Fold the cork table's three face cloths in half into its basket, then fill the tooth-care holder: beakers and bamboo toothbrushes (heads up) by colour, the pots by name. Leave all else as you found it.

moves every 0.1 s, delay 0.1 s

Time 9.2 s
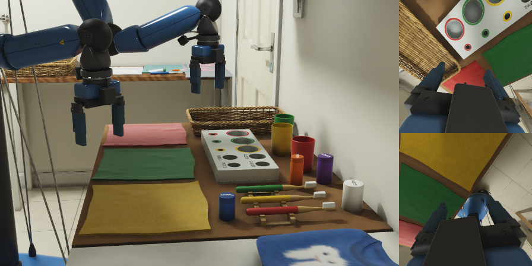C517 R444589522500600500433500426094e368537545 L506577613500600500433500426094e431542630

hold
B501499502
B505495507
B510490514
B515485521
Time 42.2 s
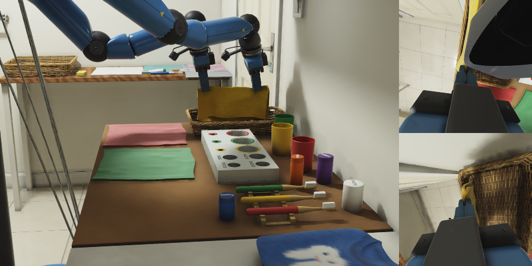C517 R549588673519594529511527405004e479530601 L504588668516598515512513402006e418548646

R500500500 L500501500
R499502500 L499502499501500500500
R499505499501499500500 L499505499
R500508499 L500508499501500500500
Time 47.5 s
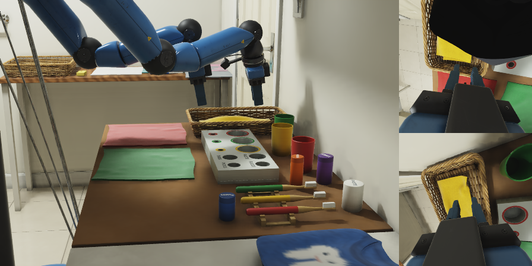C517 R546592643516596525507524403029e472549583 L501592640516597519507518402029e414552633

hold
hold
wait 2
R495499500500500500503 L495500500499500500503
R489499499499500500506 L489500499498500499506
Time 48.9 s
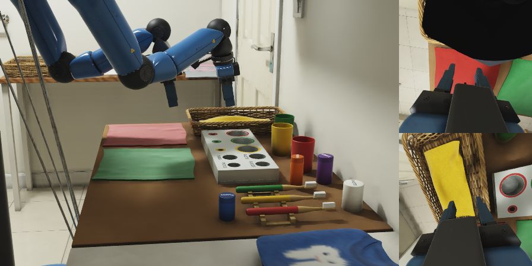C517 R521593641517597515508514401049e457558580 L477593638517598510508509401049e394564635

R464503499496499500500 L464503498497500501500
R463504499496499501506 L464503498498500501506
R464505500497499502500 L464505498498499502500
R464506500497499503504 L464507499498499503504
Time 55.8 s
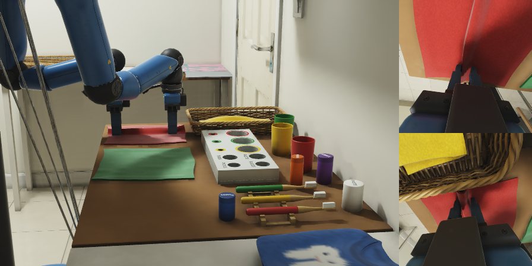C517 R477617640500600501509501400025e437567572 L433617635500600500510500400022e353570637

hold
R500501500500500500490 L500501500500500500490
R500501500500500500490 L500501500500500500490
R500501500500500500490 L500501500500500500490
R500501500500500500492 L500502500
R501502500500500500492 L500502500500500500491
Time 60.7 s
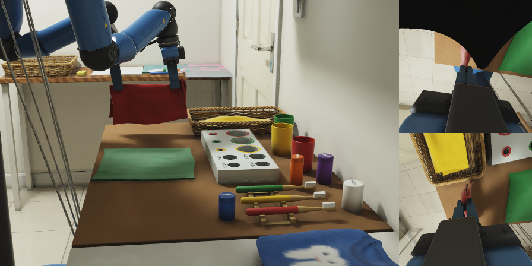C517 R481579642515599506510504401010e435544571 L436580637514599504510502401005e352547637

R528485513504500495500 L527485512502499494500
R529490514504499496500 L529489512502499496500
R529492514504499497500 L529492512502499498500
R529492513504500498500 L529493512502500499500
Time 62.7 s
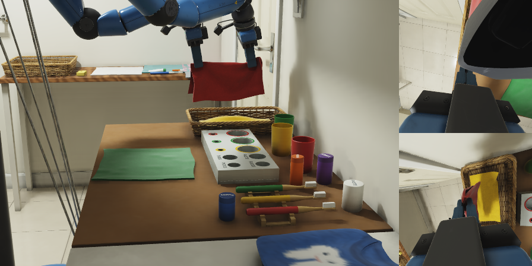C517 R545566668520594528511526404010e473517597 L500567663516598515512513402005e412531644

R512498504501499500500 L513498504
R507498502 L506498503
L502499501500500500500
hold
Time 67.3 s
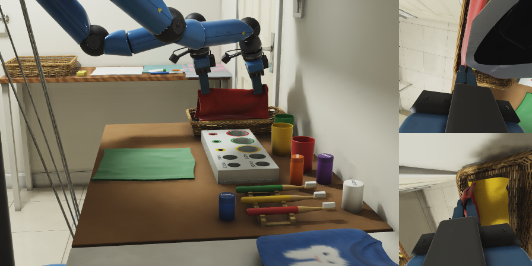C517 R549590670519592534511533406010e478529597 L505590664515597520512518402005e417544643

R502507488501500501500 L501507488502500500500
R501507488 L501506488
R501507488500500501500 L501507488502500500500
R501507488 L501507488
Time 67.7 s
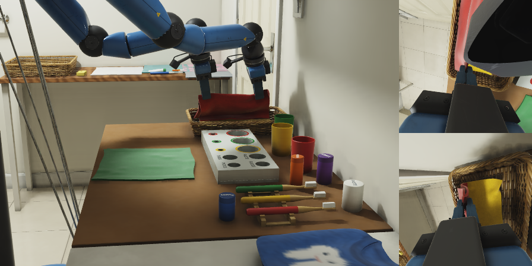C517 R550593664518592535511534407010e478532593 L505593659515596522512520403005e417544641

R502507488 L501507488501500500500
R501508488500500501500 L501508488502500500500
R501508489 L501508489
R501508489 L501508489501500500500
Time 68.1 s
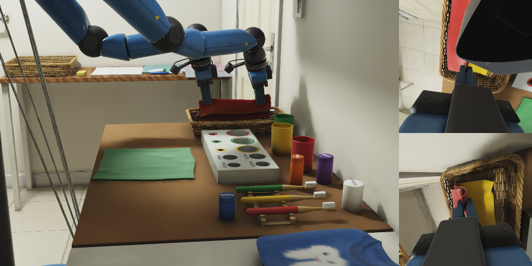C517 R551596659516592535510534407010e477535590 L506596654515596524512523403005e417544638

R501508489 L501508489501500501500
R501509489500499501500 L501508489502500501500
R501509489 L501508489502500500500
R501509489 L501509489502500500500
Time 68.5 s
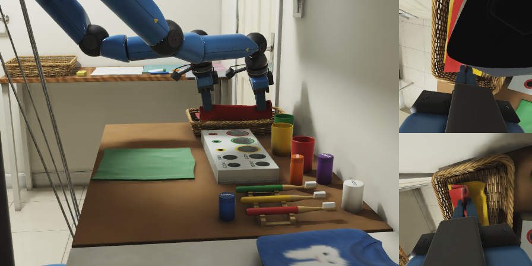C517 R551601654515592536511534407010e477537587 L507601648514595527512525404005e419543635

R501509490500500501500 L501509490502500500500
R501509490 L501509490502500500500
R501509490 L500510490
R501510490 L501510491501500500500
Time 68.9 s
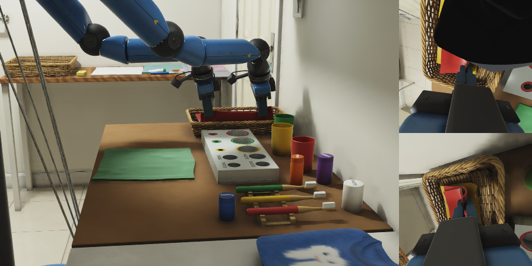C517 R552605649514592536511534407010e477538585 L507605644514595529512528405005e420542632

R501509491 L501508492
R501507493 L501507492
R500505495 L500505494
R500503497 L499503497
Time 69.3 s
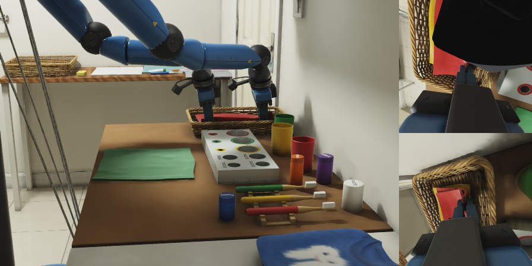C517 R552609646514592536511534407010e477539583 L508609641514594530512528405005e421540631

R500502498 L500501499
hold
hold
R500499500
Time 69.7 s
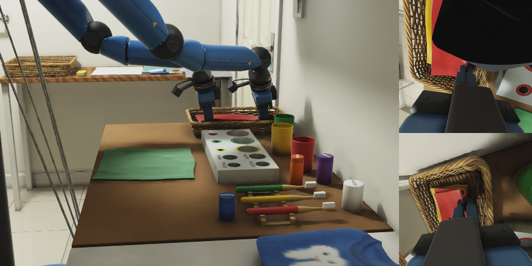C517 R552610645514592536511534407010e477539583 L508610640514595530512528405005e421540630

L499500500
hold
R500499500500500500518 L499499500500500500523
R500498500500499501500
R500497500 L500498500499501500500
L500498499
R500498499 L500498499
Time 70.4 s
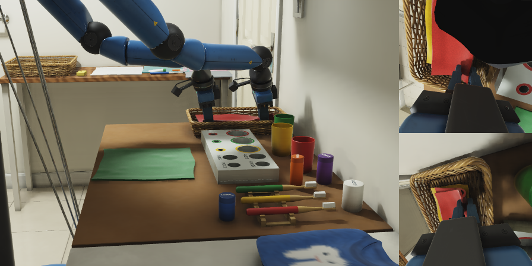C517 R552609645513592536511535407027e478538583 L508609640514595529511527404028e421541631

L500498499
R500495499 L500495499
R500491497 L499491497
R499487496 L499487496
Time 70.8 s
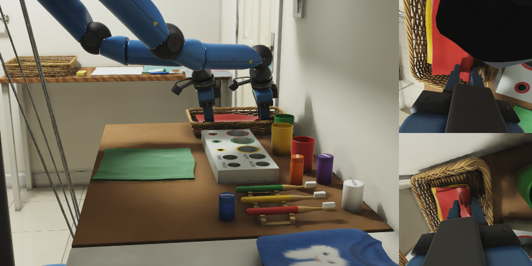C517 R552607645513592536511535407028e477539582 L508607639514595529511527404028e420541630

R498484496 L499484496
R498482497499500500500 L497482497
R496482498498501500500 L495481499499501500500
R492481498497502500504 L492481500498502499504
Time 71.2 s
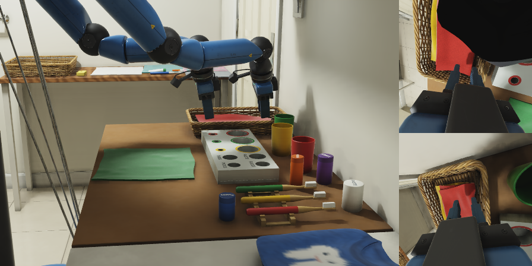C517 R552601643513593535511534407028e476541581 L507601638514595529511527404028e419542630

R489480496495503499500 L488481501496503499500
R488481495495504499506 L487482502495504500507
R487484495495504500500 L487483502496504500500
R489487496495503500500 L489487502496503500500
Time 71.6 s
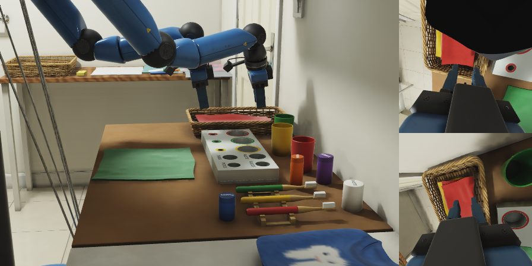C517 R548593641515594529507528404034e472544581 L503593638517596523507522403035e414546632

R492491497496503500500 L493491501497502500500
R496494499 L496495500
L498497500
R500499500499500500500
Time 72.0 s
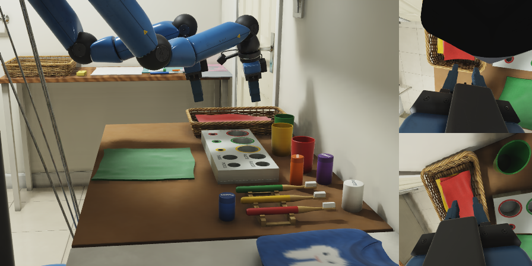C517 R544588640517596523503523403034e469545582 L499589639518597518504518402035e411549633

L500500500
hold
B499500496
B496500484
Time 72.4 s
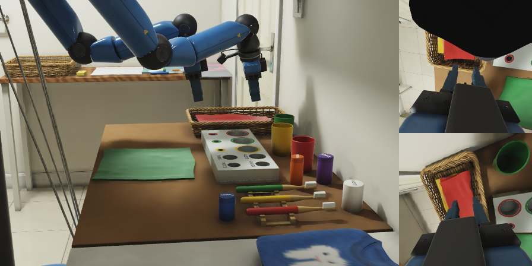C517 R544588640517596522503522403034e470545581 L499589638517597518504518402035e411549633

B491500468
L499499498500501500500 B487500454
R499498497501500500500 B484501443
L499498498500500500500 B482501436
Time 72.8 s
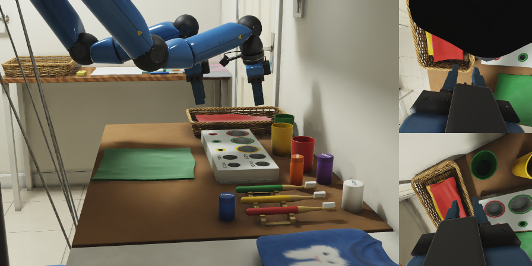C517 R546589619519596520492522403034e464545566 L501589622519597515492517402035e413549625

B482501433
B483501436
B485501444
B488500456
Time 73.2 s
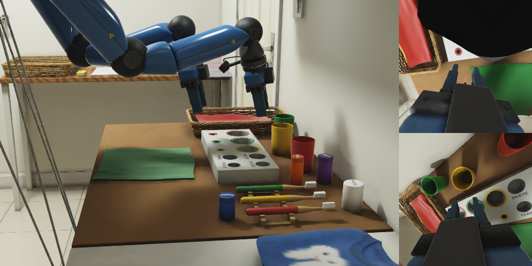C517 R544588584522596517475523406034e456545550 L500588596522597512475517405035e414548616

B492500470
B496500486
hold
hold
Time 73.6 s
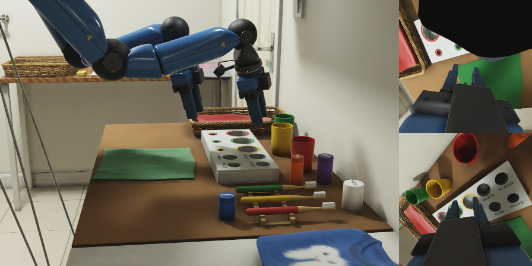C517 R540588566524596515466523409034e449545540 L497588581523597510466518408035e414548610

hold
hold
hold
R496499498500502500503 L498499501500501500503
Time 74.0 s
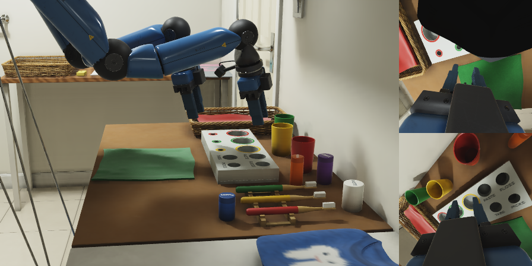C517 R541588566524596515466522409034e450545540 L498589582522597510466517408035e414549610

R494500498500503500505 L497499503500503500504
R491501497499505501500 L495500505500506501500
R487500495499508501508 L492501507500508501507
R482501493499511501500 L490501508500510501500
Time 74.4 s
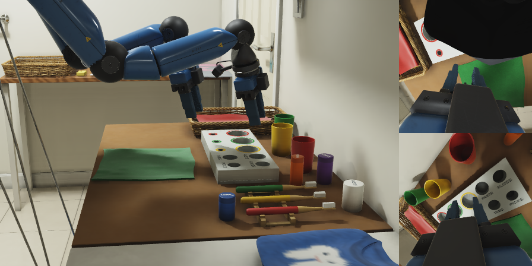C517 R537588565524596513460522411042e446548540 L496588583522597508460517410040e412550612

R479501492499512502503 L488501508500512502504
R478501492498512502500 L488502508499513502500
R477502492498512503503 L488502508499512502500
R476503491499513503500 L488503508500512502500
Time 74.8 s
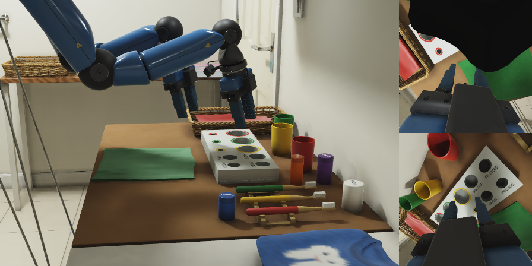C517 R529589562524597507446519418045e440551539 L492589587521598504446515417046e409553615

R476503491500513503503 L488503507500513502505
R475504491500512503500 L488503506500512502500
R474504491499512503503 L488503505500512503503
R473504492499512503500 L488503504500512503500
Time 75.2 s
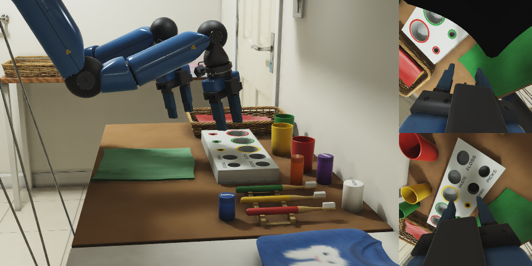C517 R519590558520598502431516430051e433555537 L487590590519598500431513429051e404555618

R472504492500512503503 L488504504501512502503
R472504491500512503500 L487505504501512502500
R472504491500512503500 L487504502501513503503
R470505491501512503500 L487504501501513503500
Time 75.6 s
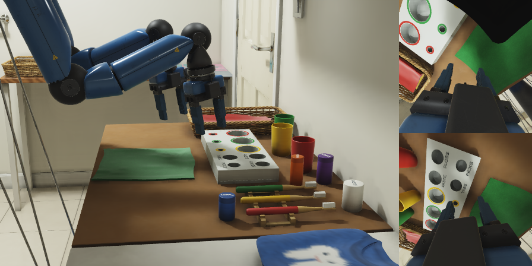C517 R507592554516599498418513444057e424559535 L481592592515599498418511443057e401557620

R469506491501512503505 L486505500501512502500
R469506491501513504500 L486506499501512502500
R468507491501513504500 L486507498502512503505
R467508491501512503500 L486508498502512503500
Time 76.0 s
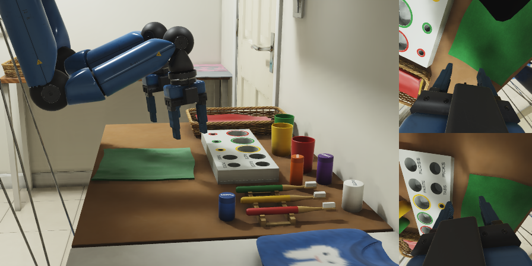C517 R491595550510599497407509463062e410563532 L474595592510599497408508463065e397559621

R467510491502512503504 L486510497502512503500
R467512492502512504500 L485512497502512503500
R468515493502511504500 L485515497502512503500
R470520494502511504500 L487520497502511504500
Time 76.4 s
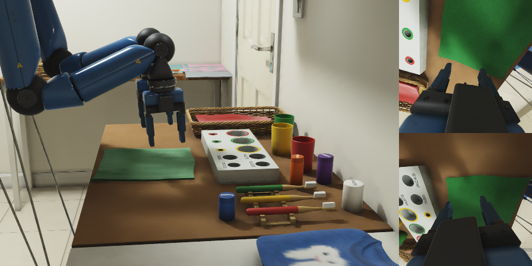C517 R479599546506600498402505479066e401564529 L469599590506600498402505479065e394560621

R474525495501510504500 L489525498501509504500
R484527497501506503500 L493527499501506502500
R493526499 L497526499
R498520500 L500519500
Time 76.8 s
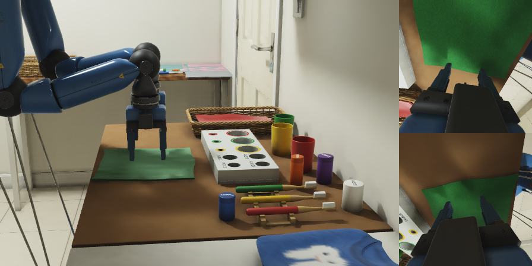C517 R468609544500600500400500492066e391564527 L464610589501600500400501492065e391560622

R500513500 L500513500
R500506500 L500506500
hold
R500500500
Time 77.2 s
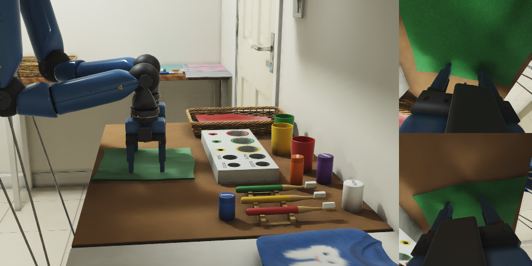C517 R467616544500600500400500492066e389564526 L464616589501600500400501493065e391561622

hold
L500500500500500501500
hold
L500500500
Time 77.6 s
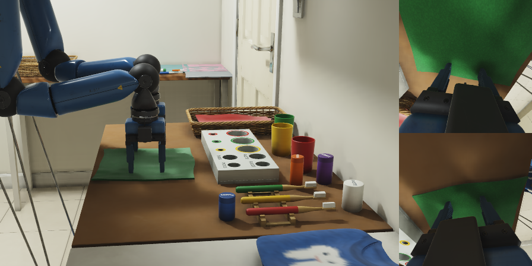C517 R467616544500600500400500492066e389564526 L464616589500600500400500493065e391561622

R500501500 L500501500
hold
hold
R500501500 L500501500
